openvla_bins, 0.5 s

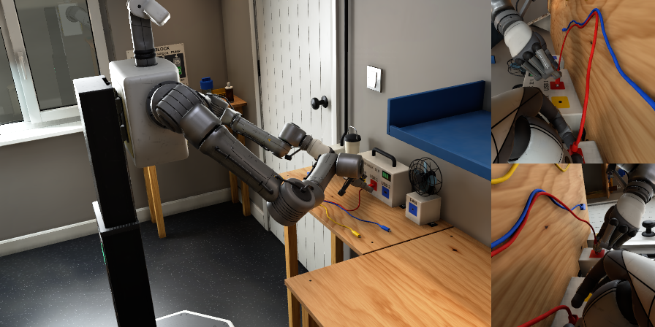R 428 87 1813, 71 51 49, -37 -33 87, 11, tips 17 31 122, 18 70 124, 7 47 80, -11 43 71. L 366 17 1995, 77 46 44, -37 -24 90, 1, tips 18 -39 122, 19 -63 124, 7 -49 67, -12 -47 60. Camera 845, -7 -92 -38

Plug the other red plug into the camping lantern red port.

127 128 128 128 128 128 0 129 134 128 129 122 128 128 128 128 128 128 128 128 128 128 128 128 128 0 128 134 132 127 121 134 128 128 128 128 128 128
